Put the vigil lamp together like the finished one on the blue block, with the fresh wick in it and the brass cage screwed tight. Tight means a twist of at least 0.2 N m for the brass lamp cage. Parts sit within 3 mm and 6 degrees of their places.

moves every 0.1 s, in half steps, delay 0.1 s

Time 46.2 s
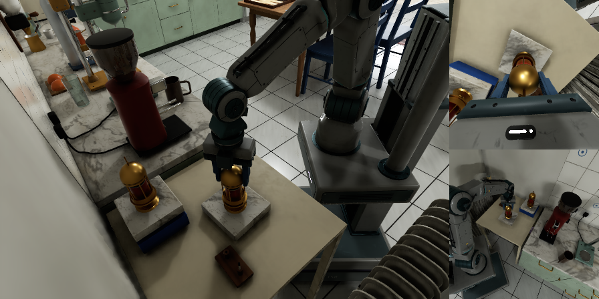C543 R494627359499600497596500471059e564536404

R500500500500500500500
hold
hold
hold
R500500500500500500514
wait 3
R501500502500494500500
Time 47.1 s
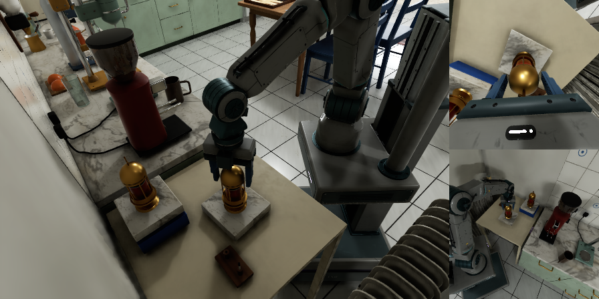C543 R494627359499600497596500471073e564536404

R502498503500480497500
R502498506503464498500
R501500504504444499500
R501502502503426500500
R501500502500408500500
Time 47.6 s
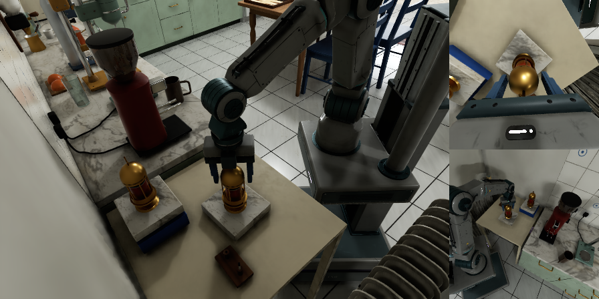C543 R494627360501600500600499502073e563536404

R498500501500396500500
R500498500498390501500
R500500500498390501500
R501500502498390501500
R500500500500390500500
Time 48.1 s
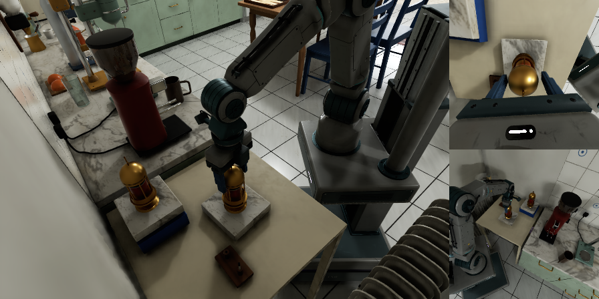C543 R494627360501600500557500582073e561536407

R500498500500390500500
R500498500499390498500
R500500500497390500500
R500500500498388501500
R501500502498388501500
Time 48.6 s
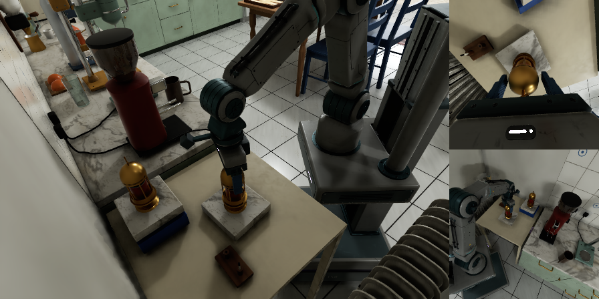C543 R494627360501600500462501592073e558536409

R501500502498390501500
R498500501498390501500
R500500500500396500500
R500500500500412500500
R500500500500436500500e500500500
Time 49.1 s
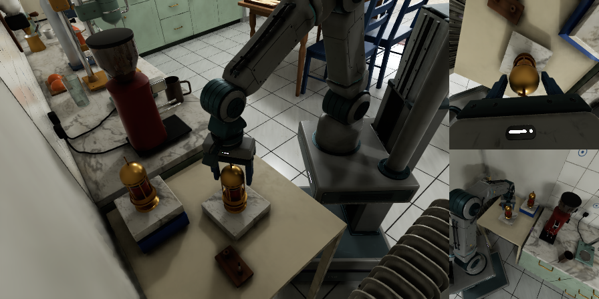C543 R494627360501600500402501521073e556536412

R500500500498466501500
hold
R498500501500500500500
hold
hold
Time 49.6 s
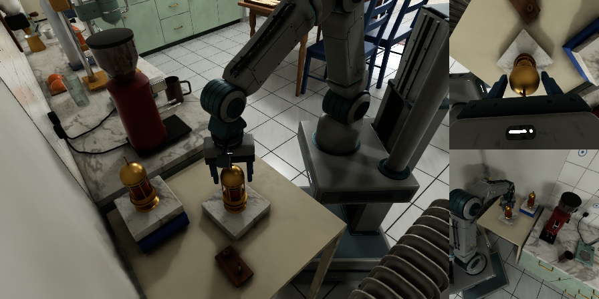C543 R494627360501600500400501499073e556536412

R501500502500500500481
hold
hold
hold
R503500500500508500493
R503500500500530500504
